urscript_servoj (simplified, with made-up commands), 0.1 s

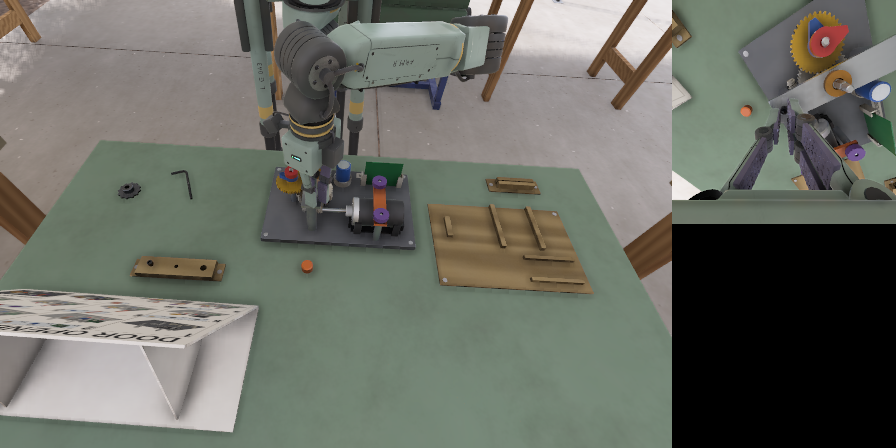R joints -56 105 71 118 68 100 63, 619 -43 954, 0 1 -100, -77 63 1, 8. Torso joints 607. Base. Camera 1025 -79 1411, -59 12 -80, 14 99 4
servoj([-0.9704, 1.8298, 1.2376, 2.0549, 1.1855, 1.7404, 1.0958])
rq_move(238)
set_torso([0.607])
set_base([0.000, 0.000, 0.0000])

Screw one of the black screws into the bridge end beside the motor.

servoj([-0.9588, 1.8219, 1.2343, 2.0493, 1.1894, 1.7443, 1.6350])
rq_move(241)
